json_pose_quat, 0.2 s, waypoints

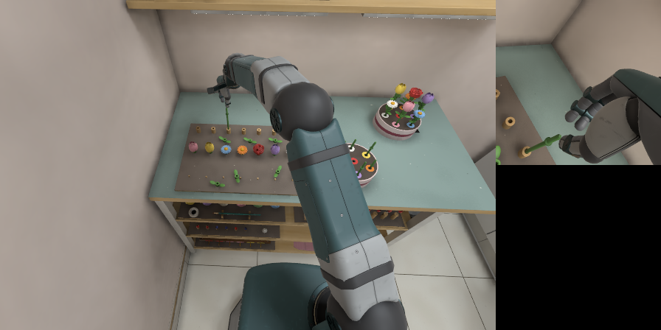R 704 362 183, 0 0 -100, 88 47 0, 17, tips 15 31 124, 24 63 126, 6 63 125. Camera 11 183 790, 56 8 -82, 14 -99 0
{"arm": {"position": [0.704, 0.362, 0.183], "rotation": [0.000, -0.515, -0.857, 0.000], "gripper": 0.017, "thumb": [0.015, 0.031, 0.124], "index": [0.024, 0.063, 0.126], "middle": [0.006, 0.063, 0.125]}}

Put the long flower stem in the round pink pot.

{"arm": {"position": [0.702, 0.362, 0.163], "rotation": [0.001, -0.514, -0.858, -0.001], "thumb": [0.015, 0.030, 0.124], "index": [0.024, 0.063, 0.125], "middle": [0.006, 0.062, 0.125]}}
